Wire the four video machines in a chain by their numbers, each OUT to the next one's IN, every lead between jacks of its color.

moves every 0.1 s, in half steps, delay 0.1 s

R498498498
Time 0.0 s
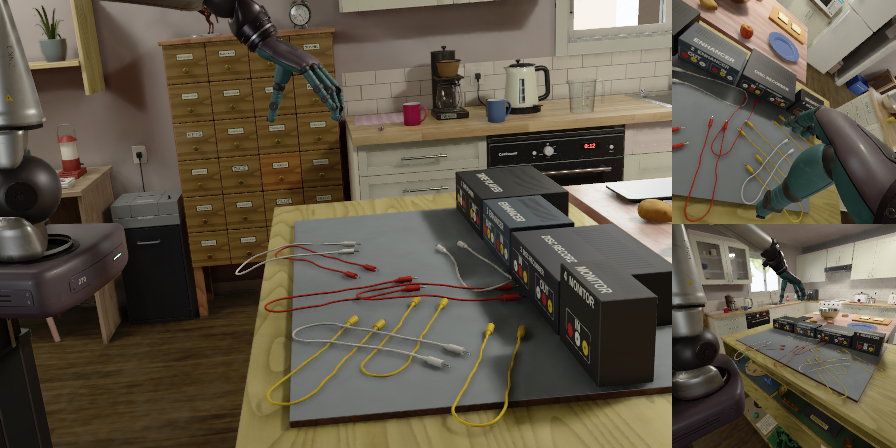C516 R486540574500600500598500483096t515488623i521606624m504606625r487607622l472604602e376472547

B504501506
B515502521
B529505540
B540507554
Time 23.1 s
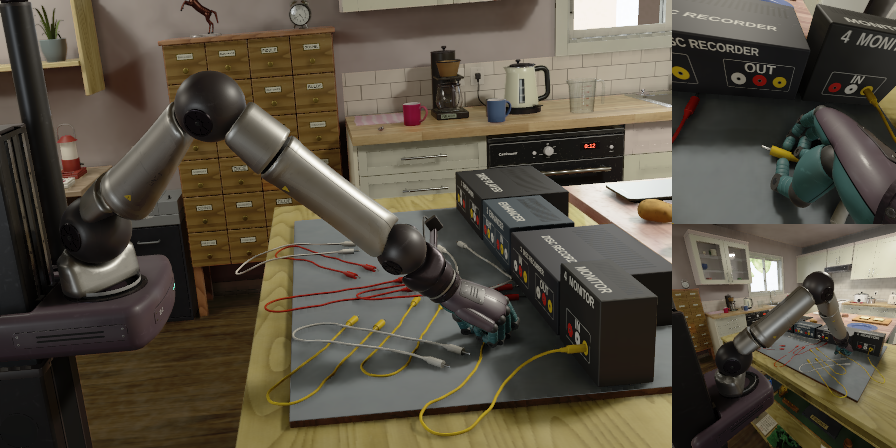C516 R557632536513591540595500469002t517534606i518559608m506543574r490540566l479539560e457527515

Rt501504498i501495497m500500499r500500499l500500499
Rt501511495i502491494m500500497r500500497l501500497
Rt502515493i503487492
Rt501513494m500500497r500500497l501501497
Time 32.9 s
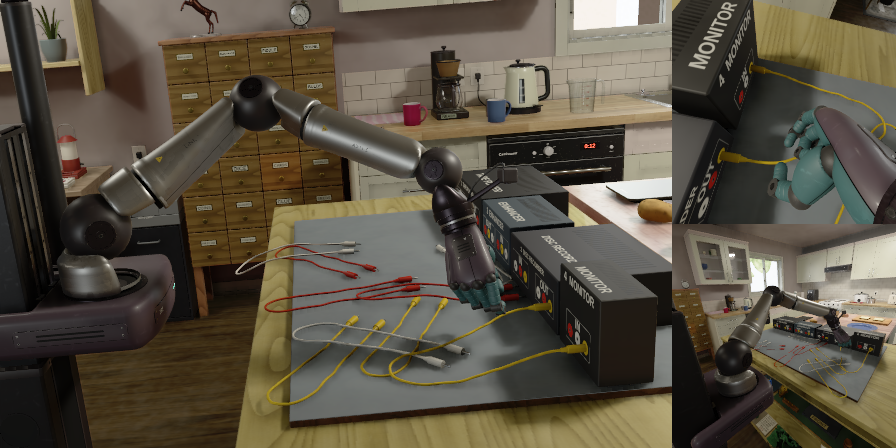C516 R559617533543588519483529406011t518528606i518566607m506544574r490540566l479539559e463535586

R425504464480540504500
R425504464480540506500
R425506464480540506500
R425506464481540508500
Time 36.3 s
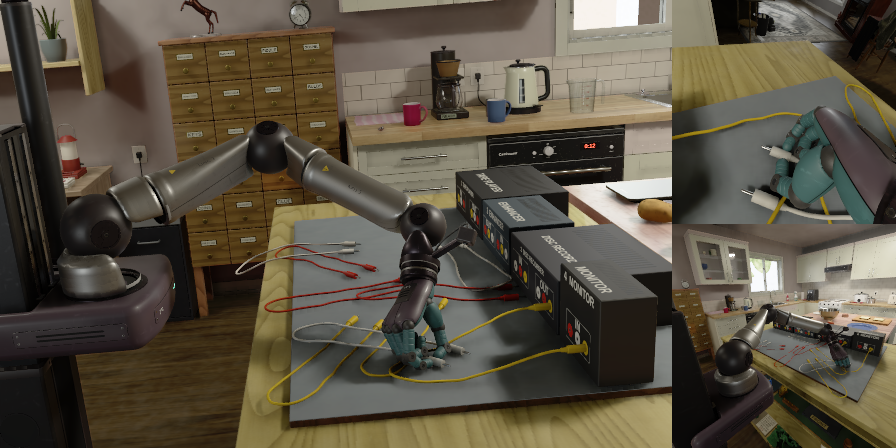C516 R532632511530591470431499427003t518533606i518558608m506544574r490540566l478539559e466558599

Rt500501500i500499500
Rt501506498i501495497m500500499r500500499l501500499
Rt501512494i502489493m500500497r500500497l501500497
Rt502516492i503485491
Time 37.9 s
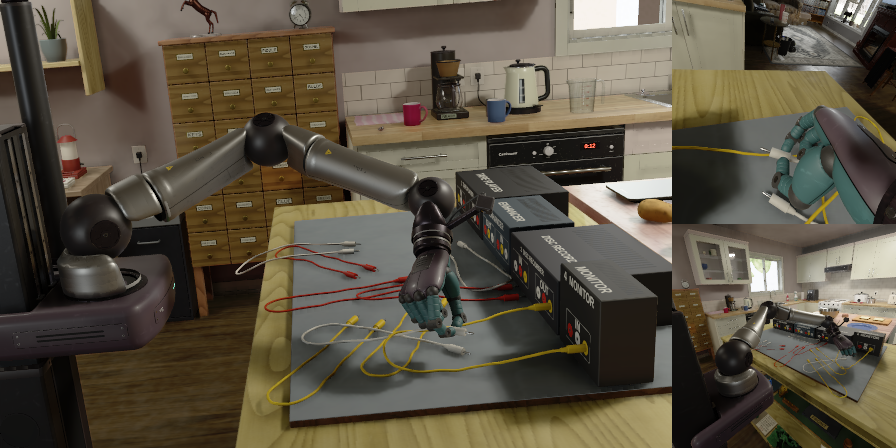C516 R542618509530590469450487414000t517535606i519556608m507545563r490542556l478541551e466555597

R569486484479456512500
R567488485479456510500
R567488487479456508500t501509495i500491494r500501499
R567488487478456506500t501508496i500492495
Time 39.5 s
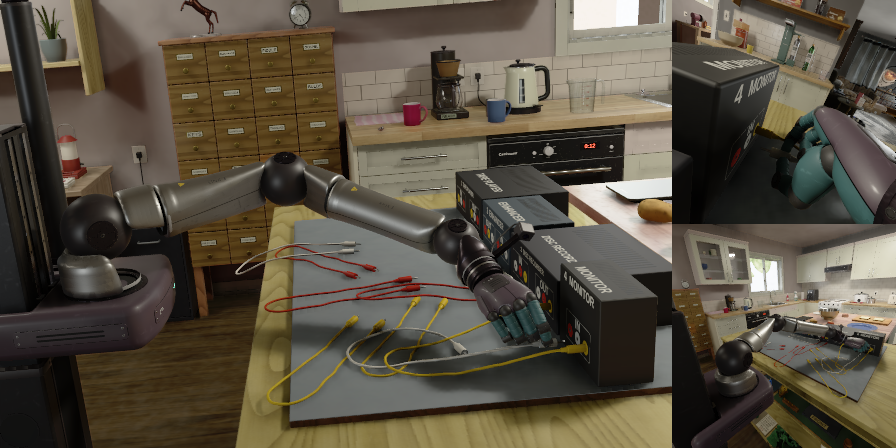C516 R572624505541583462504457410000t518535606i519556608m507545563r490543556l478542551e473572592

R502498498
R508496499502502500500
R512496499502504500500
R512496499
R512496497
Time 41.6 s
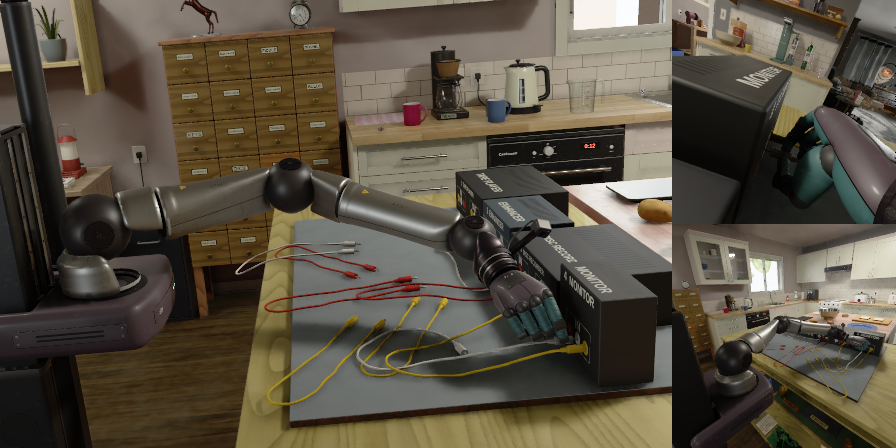C516 R579623505541583462501458409000t517536606i519556608m507545563r490543556l478542551e476575585

R520496504
R521496506
R519498509
hold
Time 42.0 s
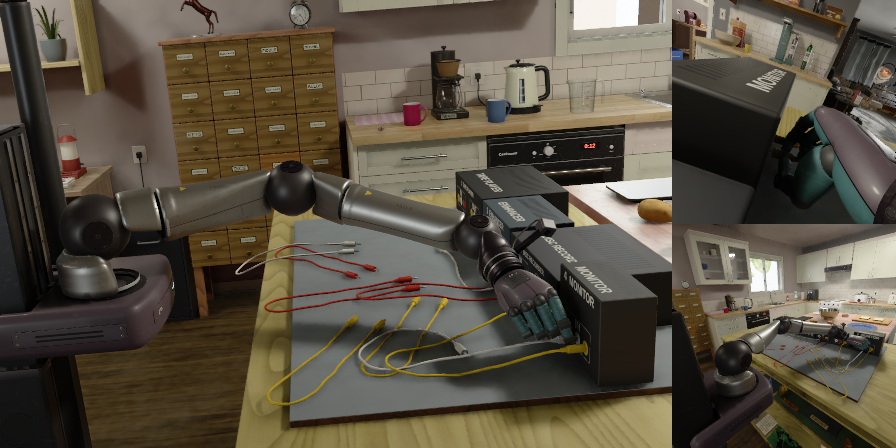C516 R581623506541583462500458409000t516536606i518556608m507545563r490543556l478542551e477576583

R509500507
R504500504
R498500500
R496498498
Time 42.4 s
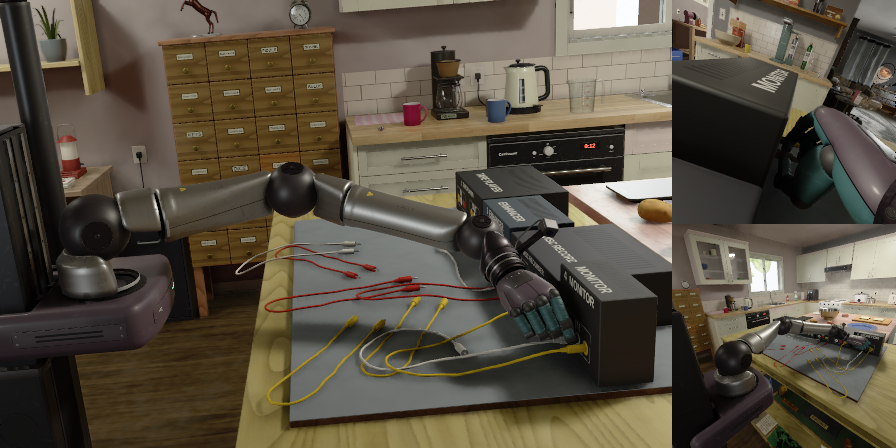C516 R581623506541583461500458409000t516536606i518556608m507545563r490543556l478542551e477576584

R496498498
hold
hold
hold
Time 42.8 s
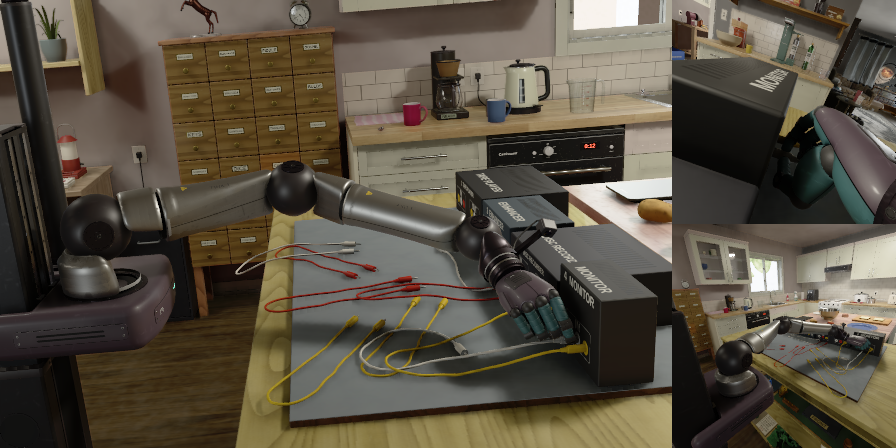C516 R581623506541583462501458409000t517536606i518556608m507545563r490543556l478542551e477575584

Rt502512494i502489494
Rt499500500i500499500
Rt500498500i500502500
R498500498t500496500i500504500
Rt501494501i500506499m500499503r500499502l500499501
Rt501495501i499506499m500499507r500498506l501498505
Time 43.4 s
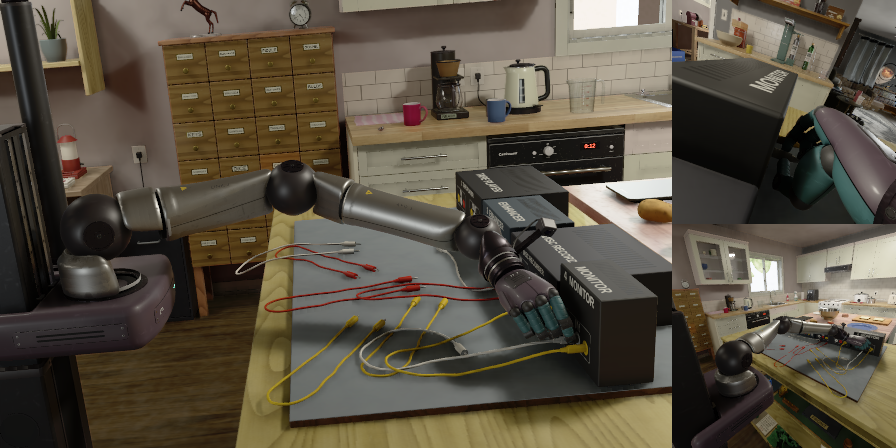C516 R581623506541583462501458409004t516533606i518559609m507545563r490543556l478542551e477575584

Rt501499500i499503499m500498507r500499504l500499503
Rm500500506r500498504l501498505
R496492498t500502499i500499500m500500505r500499505l500500503
R492484499l500500502
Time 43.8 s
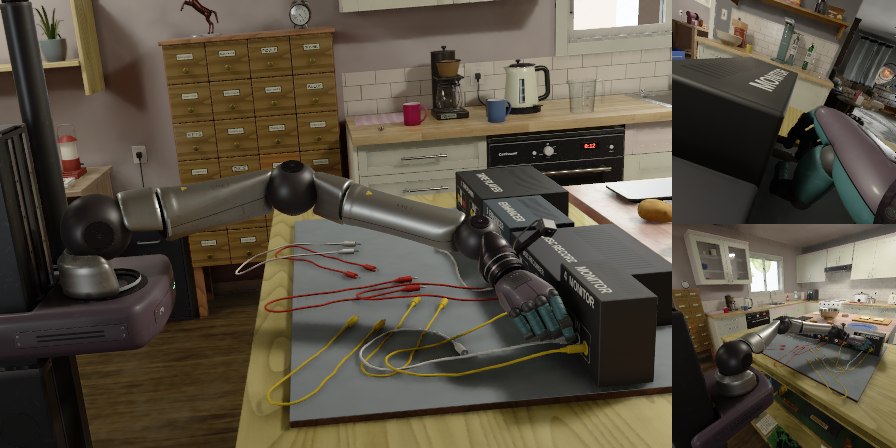C516 R581623506541583462501458409008t517530607i518564608m507543571r490540561l478540556e477575584

R480472498t500498500i500502500r500501503l500500502
R460464497r500500502
R449462516506500500500r500500501
R446470550512500499500l501500501
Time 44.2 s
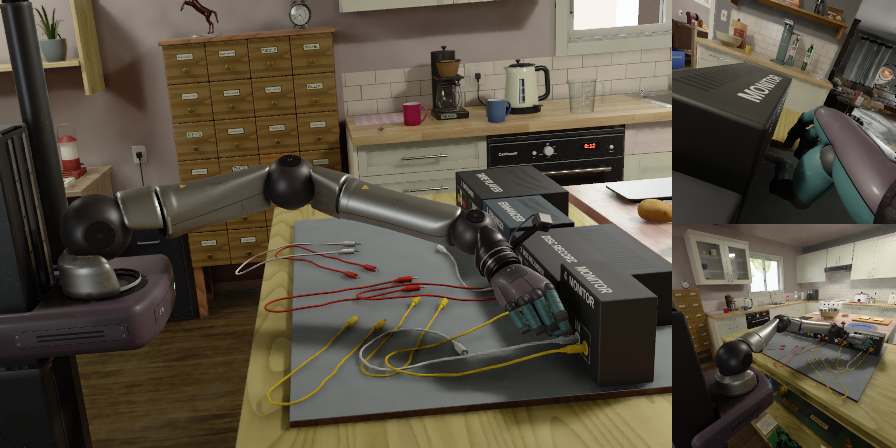C516 R577619505541583462501458409010t517529607i518565608m507543574r490540566l478540558e474570589

R457480588518500499500
R471490613522500498500l501499501
R482496622524500500500
R488498625526500500500
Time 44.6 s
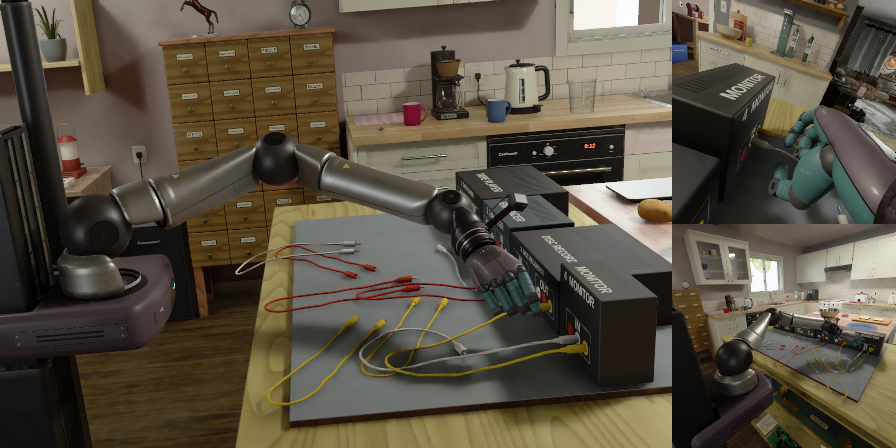C516 R570616520542586471501467406010t517529607i518565608m507543574r490540566l479539559e467560599

R490498625526500500500
R492498627526500500500
R492498627526498500500
R494498627526498500500
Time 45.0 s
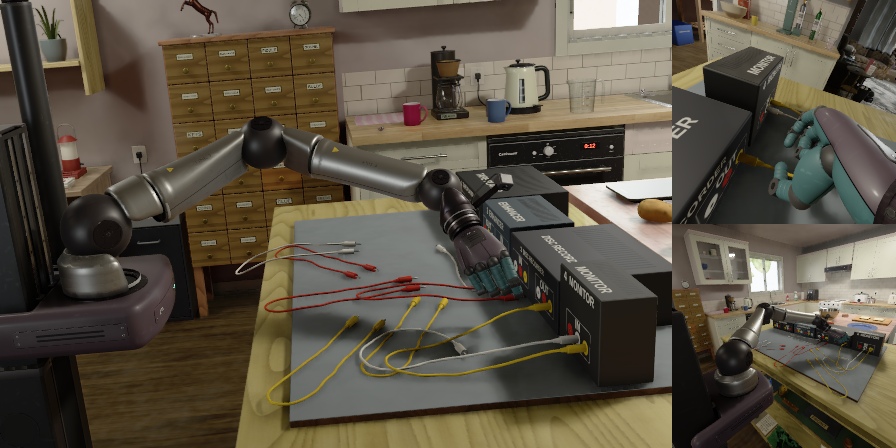C516 R568616542542589484501482402010t517529607i518565608m507543574r490540566l479539560e461554604

R493498617526498498500
R494500603522500498500
R495500583518500499500
R495500563514500501500
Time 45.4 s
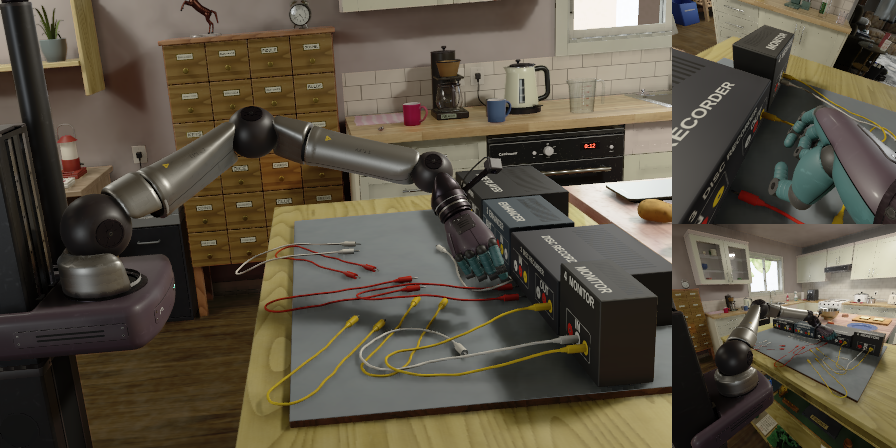C516 R567616562542590496502495400010t517529607i518565608m507543574r490540566l479539560e457551607

R495498539
R496498520
R496498506502500500500
hold
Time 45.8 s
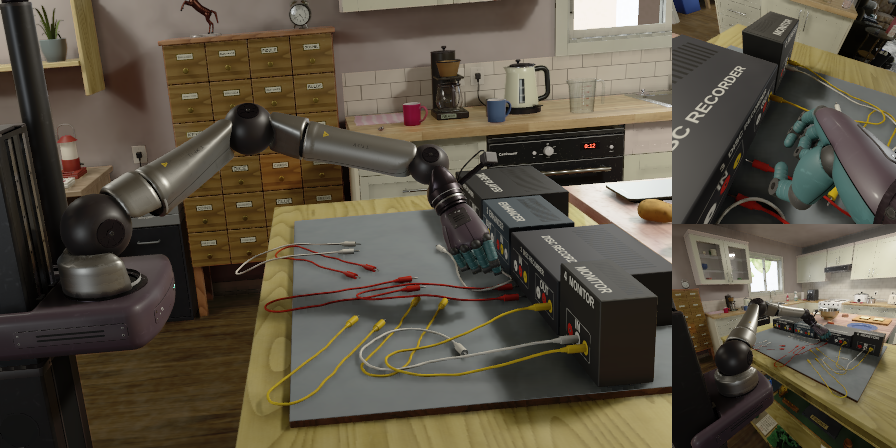C516 R566616569542591501502500400010t517529607i518565608m507543574r490540566l479539560e456550608

hold
R504512498
R510526497
R518550497
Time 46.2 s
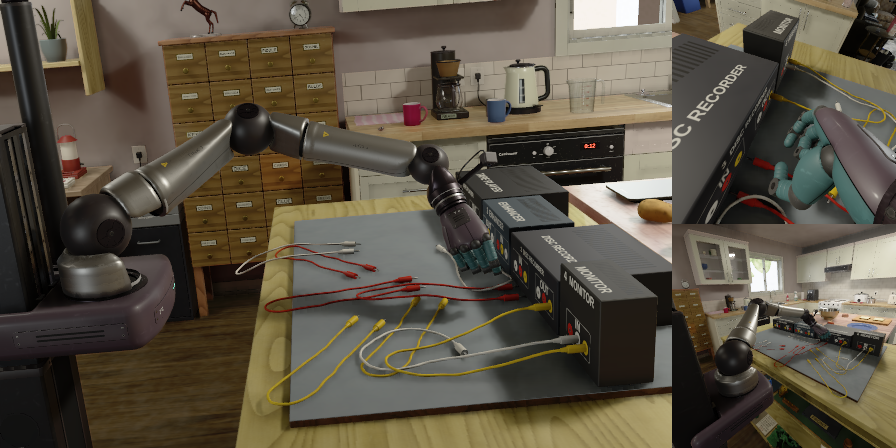C516 R567618569542591501502500400010t517529607i518565608m507543574r490540566l479539560e457551608

R524564498t500505500i500495500
R524568498
R522562498i500495500
R514544497i500495500
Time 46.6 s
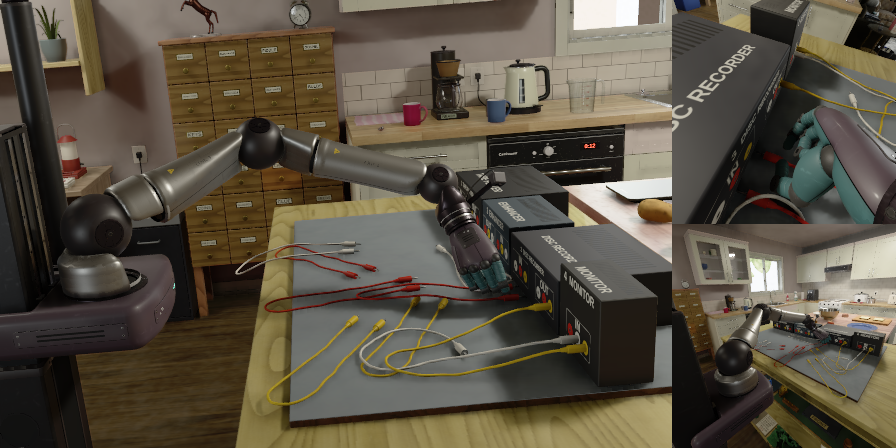C516 R571629569542591501502500400004t517533607i518561608m507543574r490540566l479539560e461559606

R508526497t500501500i500495500
R502510498t500502500i500495500
Rt500500499i500497499
Rt501507496i502492495m500500498r500501498l500501498
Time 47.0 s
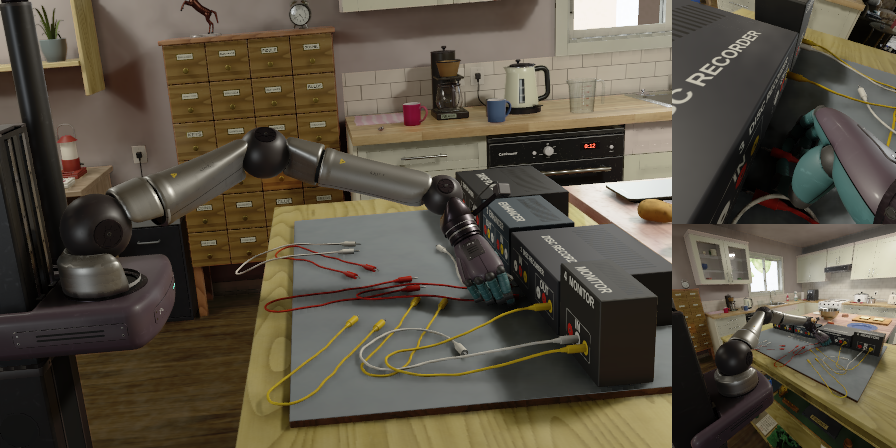C516 R572632569542591501502500400001t517534607i518557608m507543574r490540566l479539560e463562605

Rt502513493i503487492m500500497r500500497l501500497
Rt502515492i503486491m500500497r500500497l501500497
R498502498i503486492m500500497r500500497l501500497
Rm500500497r500500497
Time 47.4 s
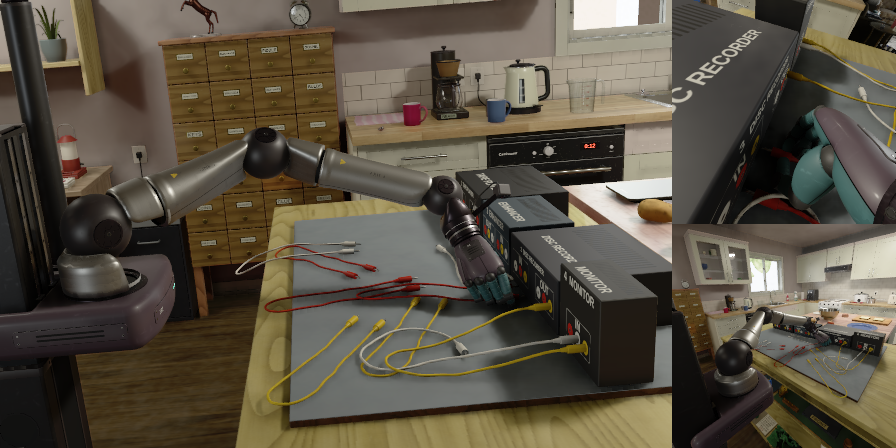C516 R572632569542591501502500400000t518535605i519556607m507543570r490540563l479539556e463562605

Rm500500497r500500497l500500498
R498496498m500500497r500500497l500500498e498508504
R498488498e500502502
R498470496m500500497r500501497l500501498
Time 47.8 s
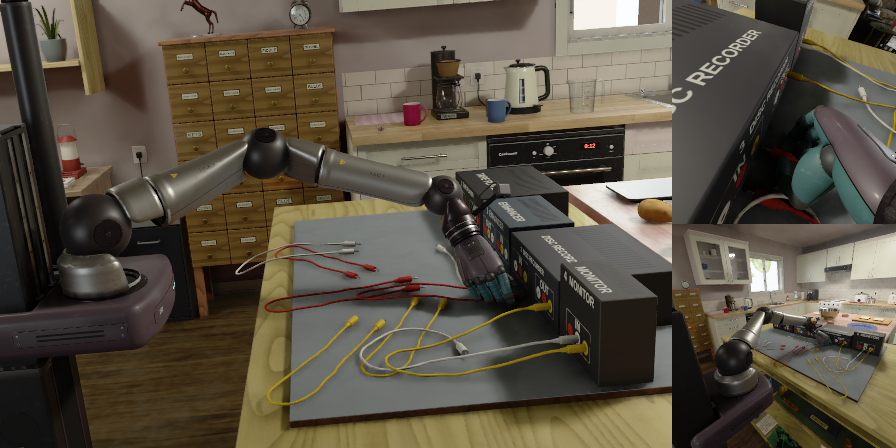C516 R572632569542591501502500400000t518535606i519556608m507544566r490540559l479539554e463562605

R497446492t501510495i502489494m500500497l500501498
R496432472494500498500t500506497i501493496
R491430442488500499500t501506497m500501498r500501499l500501499
R491442410480500502500
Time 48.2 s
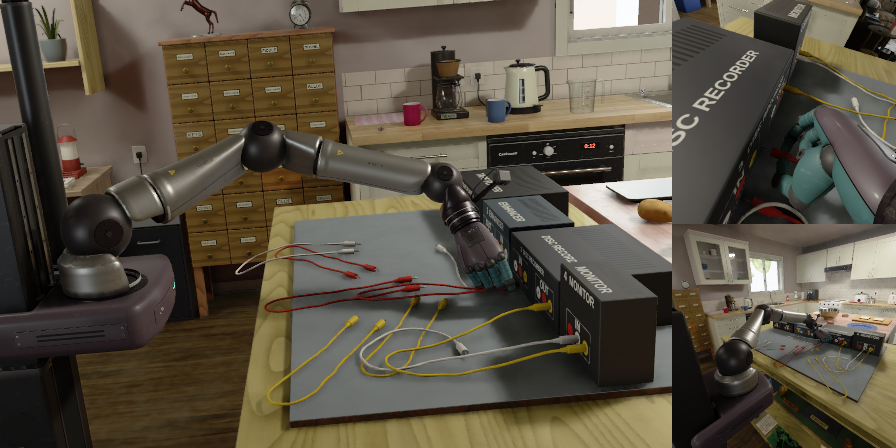C516 R572623565542591498502497400000t517535606i519556608m507544563r490541557l478541552e461557605

R489458387474500502500m500501499r499501499l500501499
R488474371472500502500
R485482365470500500500
R485484363470500500500r500502499
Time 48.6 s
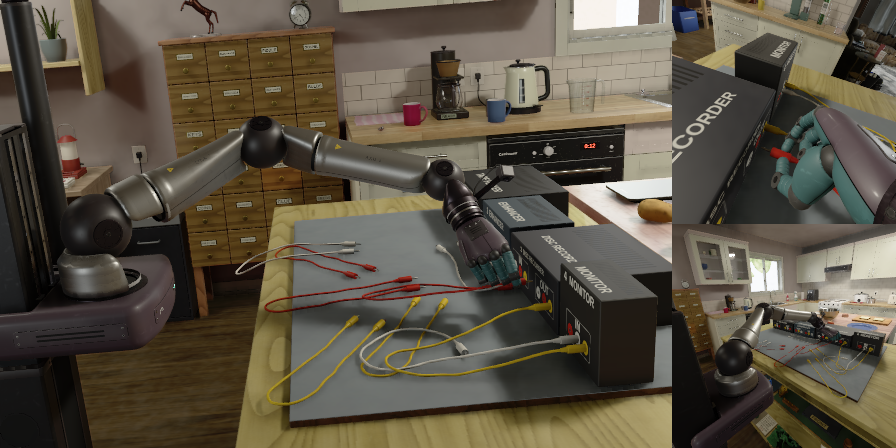C516 R571617545542590485502482402001t518535606i519556608m507545562r490542556l478542551e463557603

R485484365468500501500
R487490367470500500500
R490500372470500500500
R496518394476500500500
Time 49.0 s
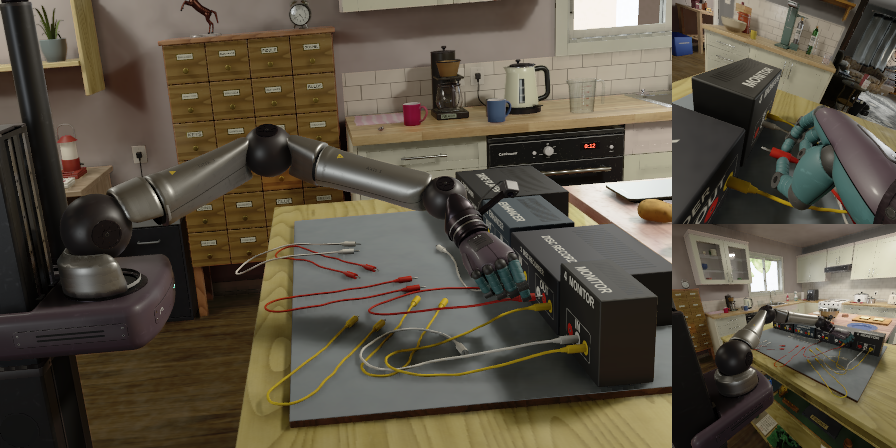C516 R570615522541586470502466406001t518535606i519556608m507545562r490543555l478542551e467562600

R504538425482500499500
R511548459
R511544481
R506530494
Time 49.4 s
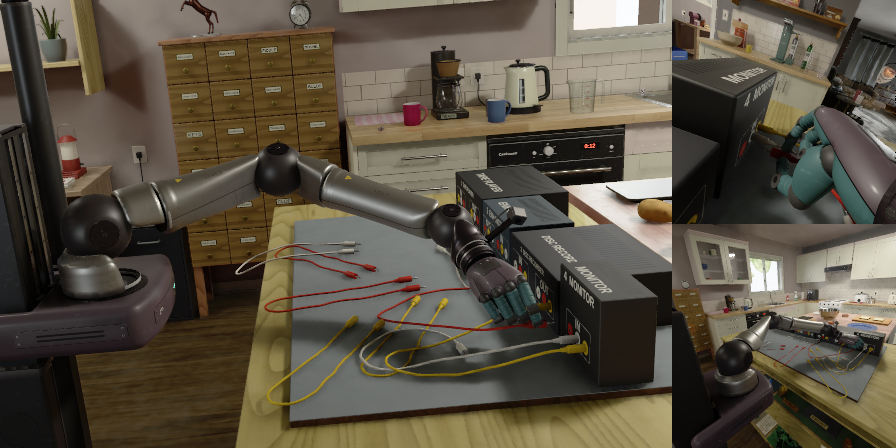C516 R571622512542583463502458409001t518535606i519556608m507545562r490543555l478542551e470570596

hold
hold
hold
hold
R504498498500498500500
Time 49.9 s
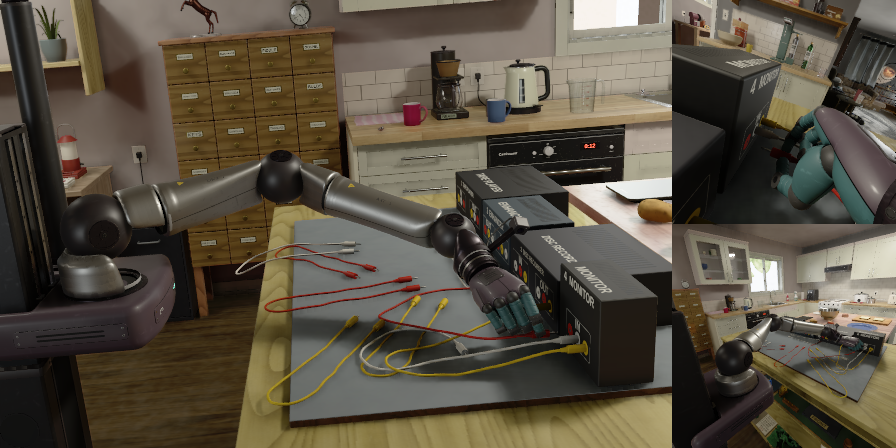C516 R572624513542583463502458409001t518535606i519556608m507545562r490543555l478542551e471572596

R510498497
R514498497500496500500
R514498499
R512498499
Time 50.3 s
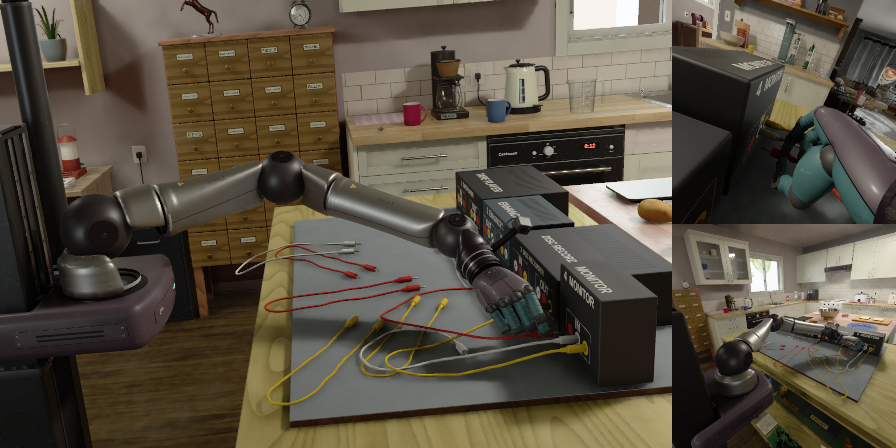C516 R574624512542583463504458409001t518535606i519556608m507545562r490543555l478542551e472572595

R512498499500498500500
R512498499
R514498499
R512498499
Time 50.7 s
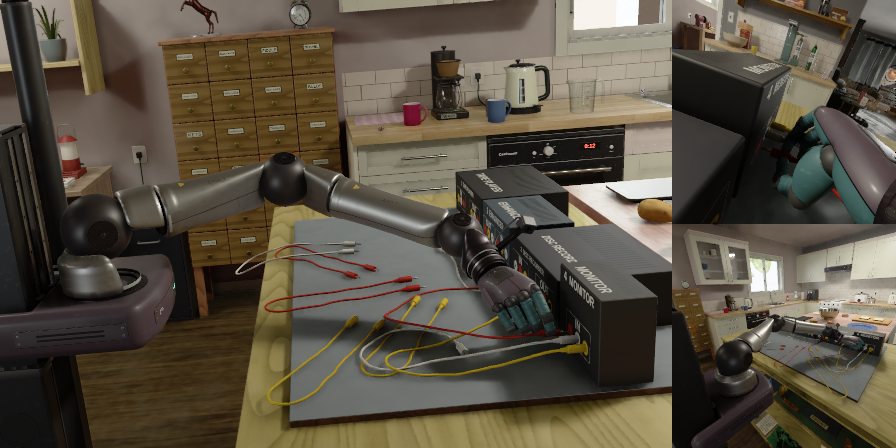C516 R576624513542583464504458409001t518535606i519556608m507545562r490543555l478542551e473573593

R512498499
R508498499
hold
Rt501508496i502492495
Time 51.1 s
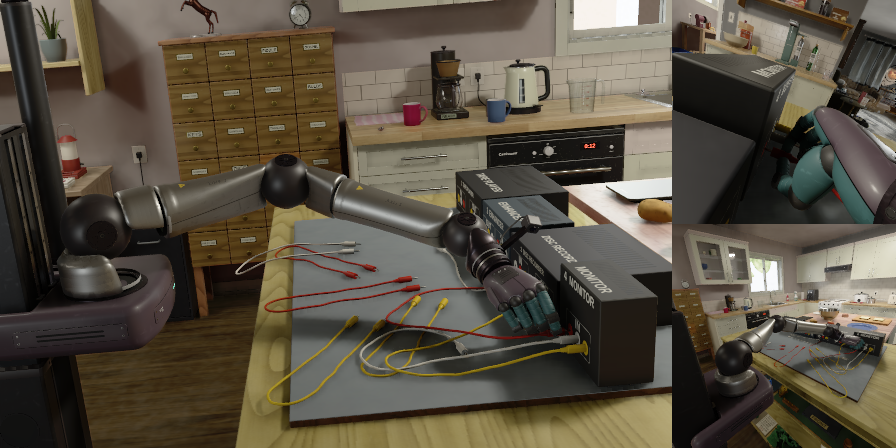C516 R578624513542583464504458409000t517535606i519556608m507545562r490543555l478542551e473573591

Rt501509496i502491495
Rt501511495i502489494
Rt502512494i502488493
R500498500t502517490i502484489
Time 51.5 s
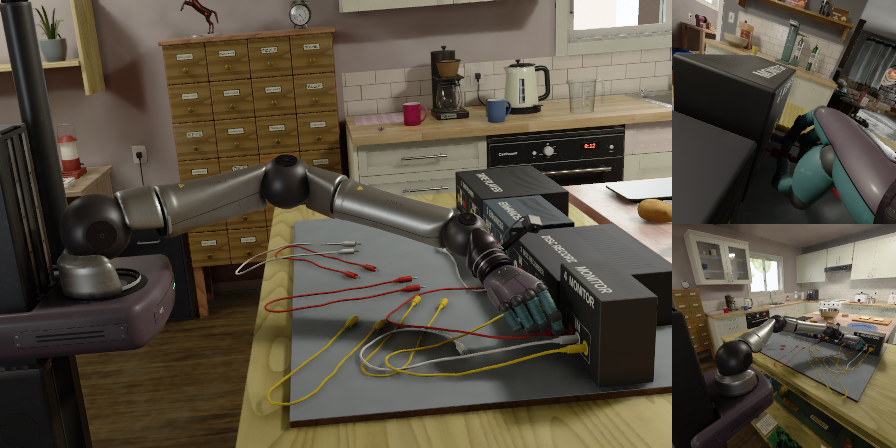C516 R578624513543583464504458409000t517535606i520556608m507545562r490543555l478542551e473573591

R504498502t503519488i503481486
R506498504t502515491i503485490
R510498505t502513493i503487491
R514498505t502515492i503485490
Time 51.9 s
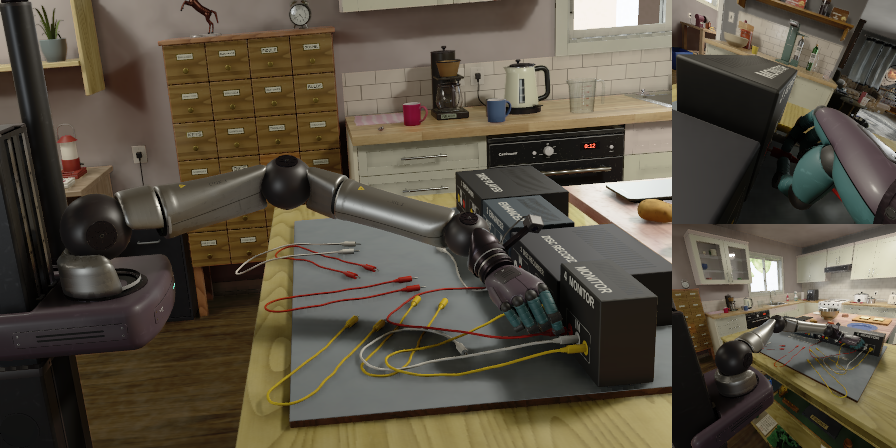C516 R579624513542583463504458409000t517535606i519556608m507545562r490543555l478542551e474574591

R520498504t503517490i504483488
R520498504t503519488i504481486
R519498509t504520487i505480485
R511498509t504520488
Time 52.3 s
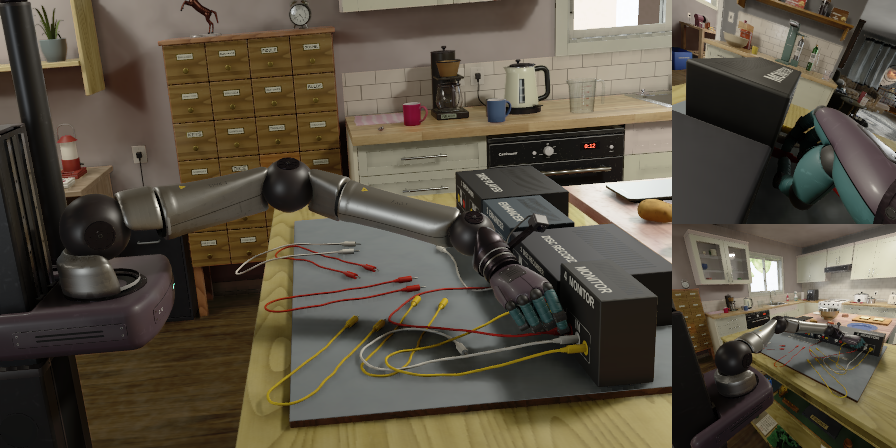C516 R581624513542583463504458409000t516536605i519556608m507545562r490543555l478542551e475575588

R511500507500498500500
R508502505
R502500502
R496500498
hold
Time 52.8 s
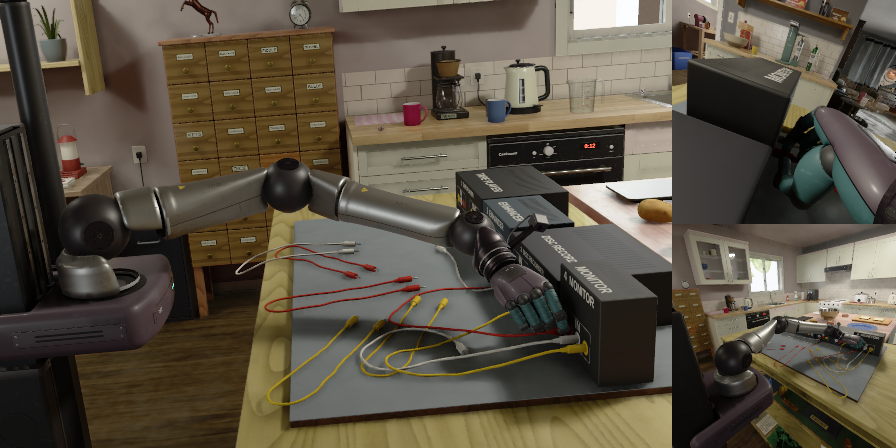C516 R581623513542583463504458409000t516536605i519556608m507545562r490543555l478542551e475575589

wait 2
R498500500t504518490i504482487
Rt502508496i502491495
Rt500499500i500501500
Rt499497500i499502500
Rt499495502i499504500
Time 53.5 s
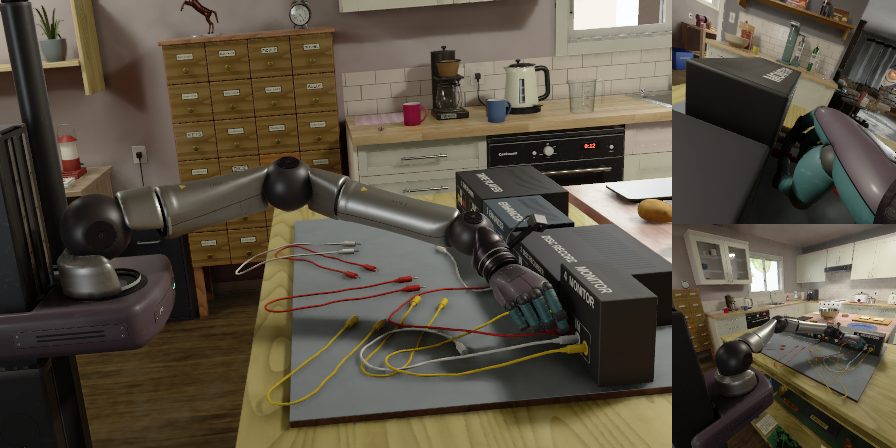C516 R580623513542583463504458409001t517535606i519557608m507545562r490543555l478542551e474574589

R498500498t500496500i500503500
Rt500499500
Ri500501500
Rt501501500i500502500m500499505r500499502l500499501
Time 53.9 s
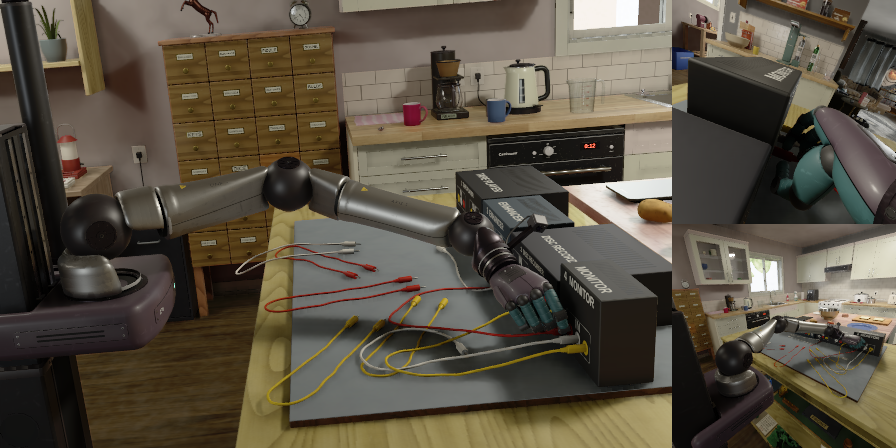C516 R580624513542583464505458409006t516531606i518561608m507545562r490543555l478542551e474574589

R496492498t501500500m500498507r500498506l501498505
R492484497t501498500i499503499m500498508r500498504l500499504
R482472497t500497500i499503499m499500506r500499507l501499506
R466464497m499501504r500499505
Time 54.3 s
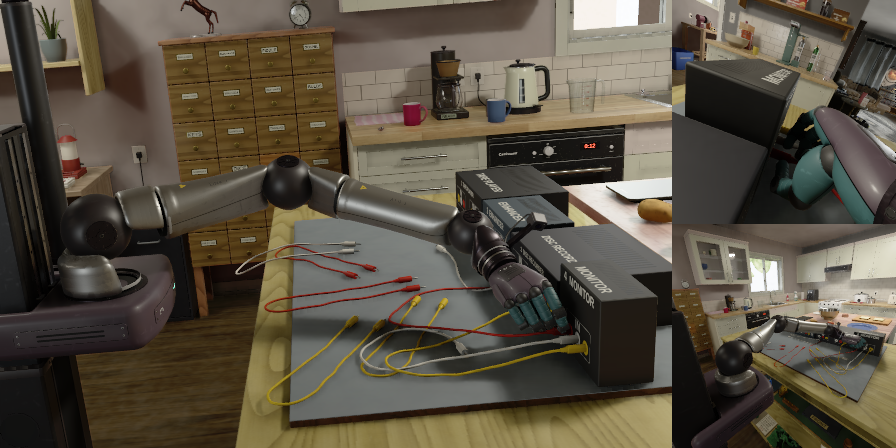C516 R579622513542583463504458409008t517530606i518564608m507543571r490541561l478540555e474573590

R454464500508502499500m500501503r500499505l501499504
R448472498518504501500r500500502
R454482502530506500500m500500501r500500501
R464490503536506499500
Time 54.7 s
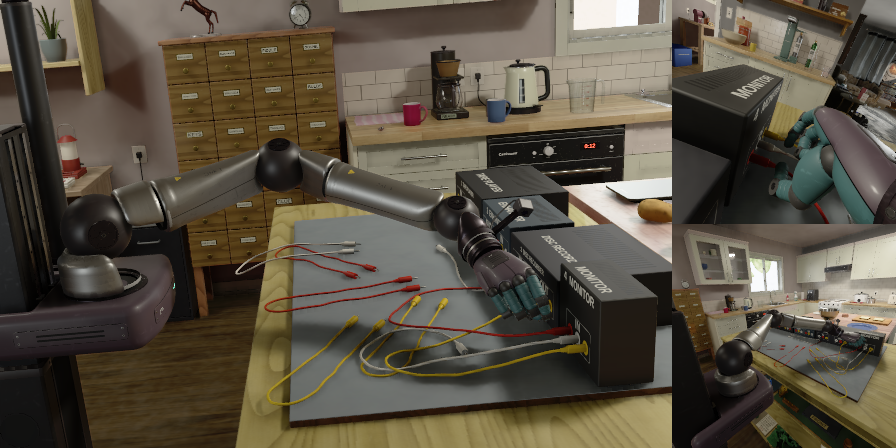C516 R572617513542586470503465406011t517529606i517565607m506543574r490540566l479539559e470562594

R474496506538506499500
R482498505538506497500
R486498505536504497500
R490498503532504497500
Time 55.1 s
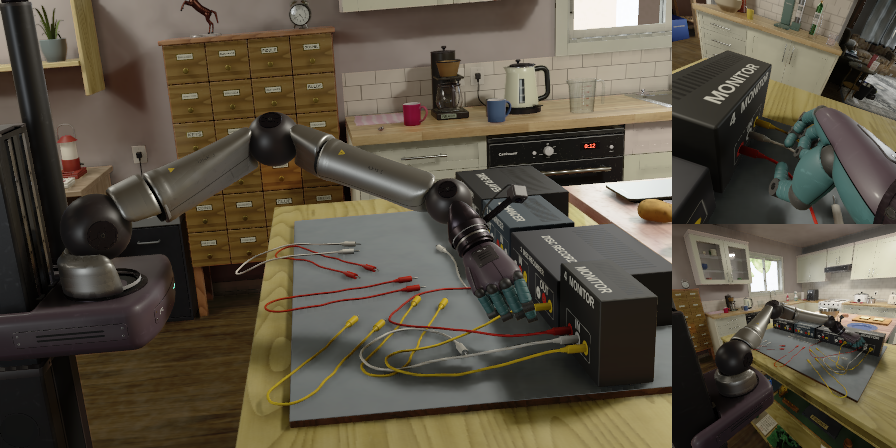C516 R569617515542590487499486401010t517529606i517565607m506543574r490540566l479539559e469550589

R492498503526504498500
R494498500520502498500
R496498500512502499500
hold
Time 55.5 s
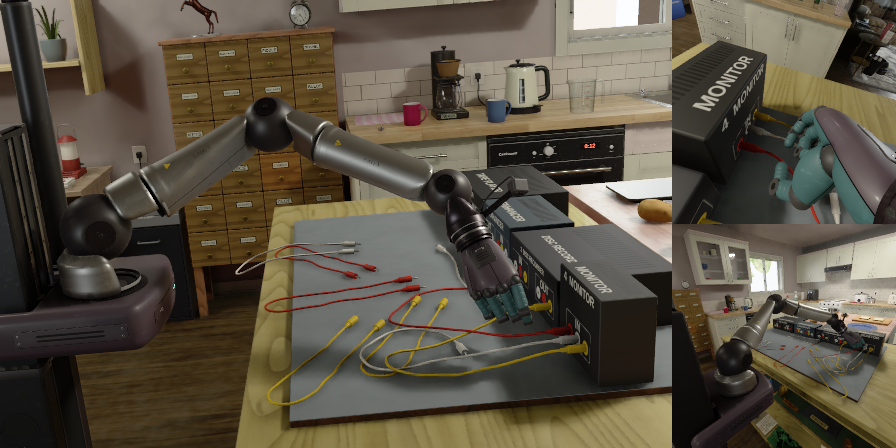C516 R568617516542591498498499400010t517529606i517565607m506543574r490540566l479539559e469544584

hold
hold
hold
B500504500
B501514500
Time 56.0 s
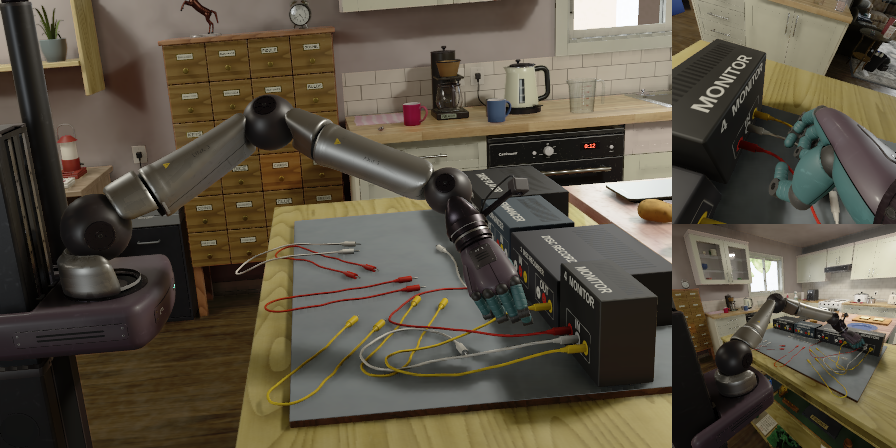C516 R568617516542591499498500400010t517529606i517565607m506543574r490540566l479539559e469544585

B501527500
R498498506500500500500 B502540500
B502550500
B503558500
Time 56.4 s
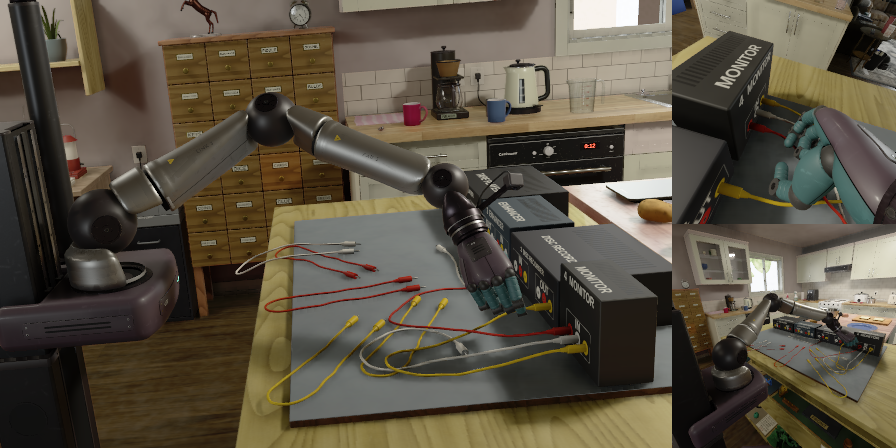C516 R568617531542591499498500400010t517529606i517565607m506543574r490540566l479539559e469544599

B503564500
B503567500
B502568501
B502566501
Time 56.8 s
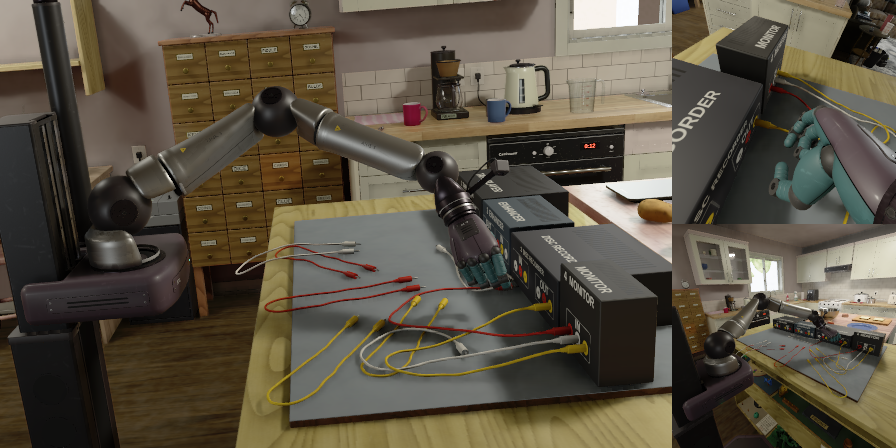C516 R567617559542591499498500400010t517529606i517565607m506543574r490540566l479539559e469544626

B503561500
B503553500
B502544500
R498500494 B501533500
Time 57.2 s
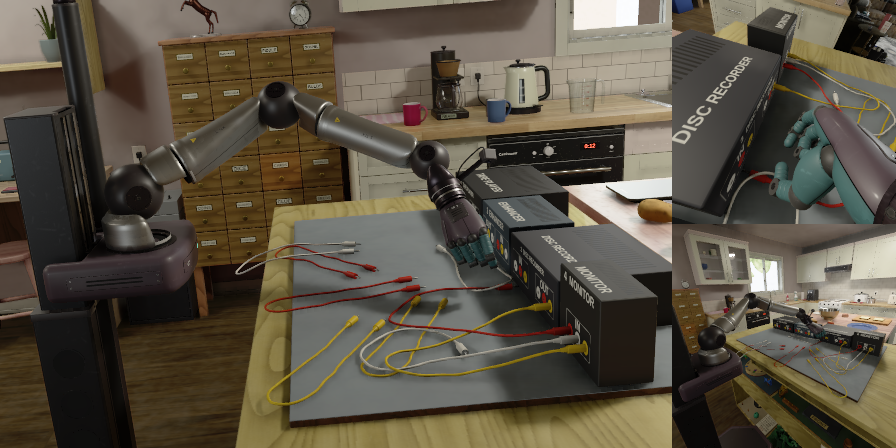C516 R567617582542591499498500400010t517529606i517565607m506543574r490540566l479539559e468544649

B501521500
hold
hold
hold
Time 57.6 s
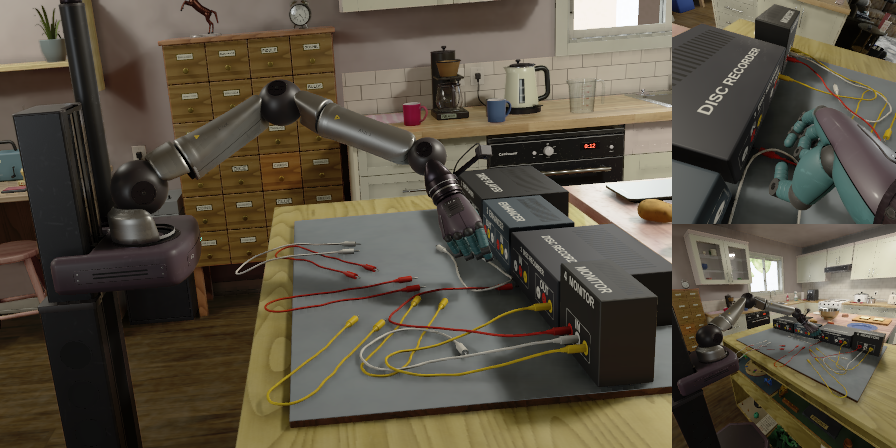C516 R567617587542591499498500400010t517529606i517565607m506543574r490540566l479539559e468544654

hold
hold
hold
hold
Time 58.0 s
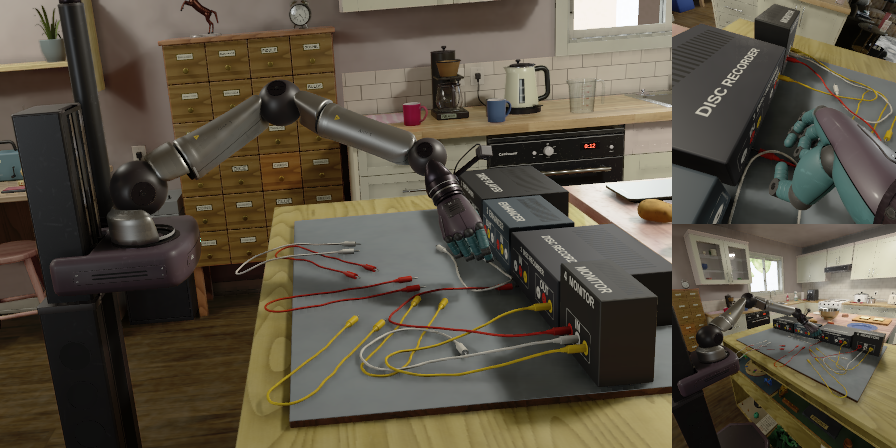C516 R567617587542591499498500400010t517529606i517565607m506543574r490540566l479539559e468544655

hold
R498512498
R496528500
R494550500500500502500
R494562500
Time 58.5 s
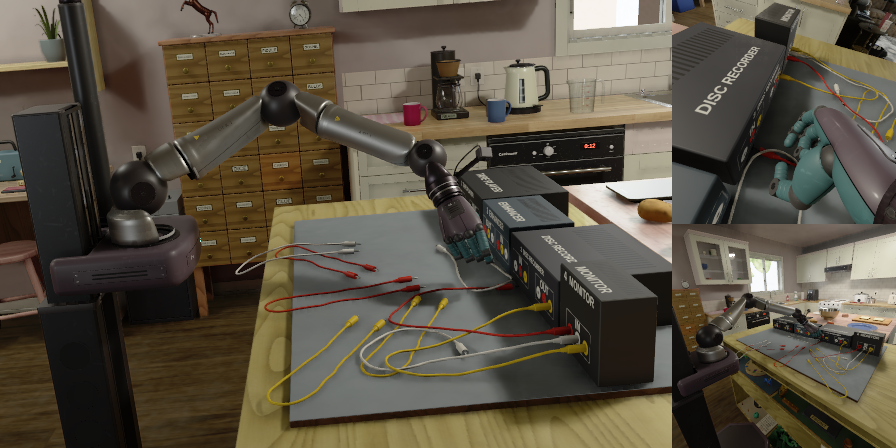C516 R566619587542591499498500400010t517529606i517565607m506543574r490540566l479539559e469546655

R496558500500500502500
R496544498
R497530492
R497522484
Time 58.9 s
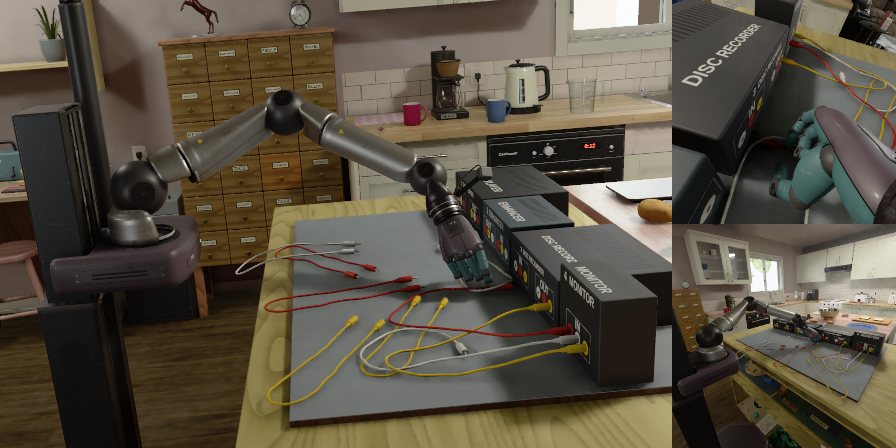C516 R566629587541591499498500400010t517529606i517565607m506543574r490540566l479539559e470551655

R498516478
R500512476
R500506476i500501501
R502504474
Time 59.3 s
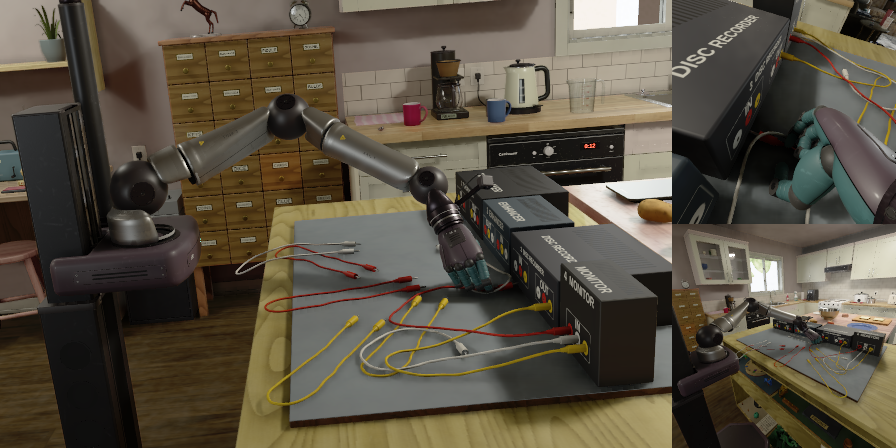C516 R566632584541591499498500400010t517529606i518564607m506543574r490540566l479539559e472552653

R502502474
R504500476i499503502
R503490486
R504480496i499504502
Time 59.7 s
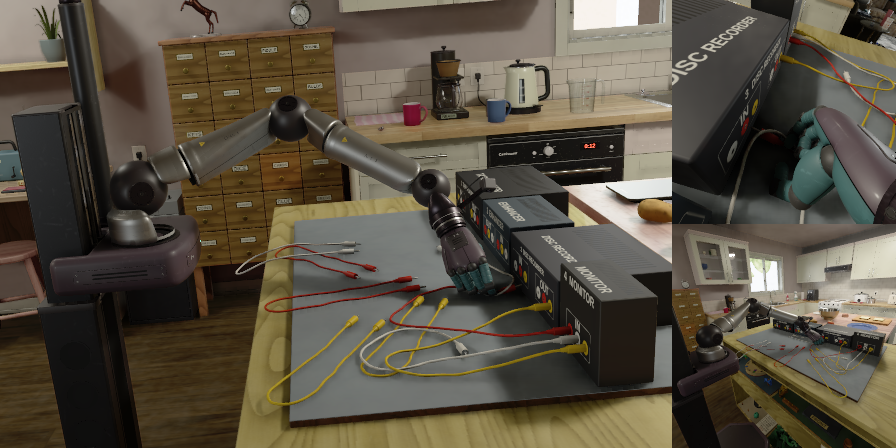C516 R567632581541591499498500400009t517529606i518563607m506543574r490540566l479539559e473553651

R504470506i499504502
R507464511
R507466513i500499499
R507474509
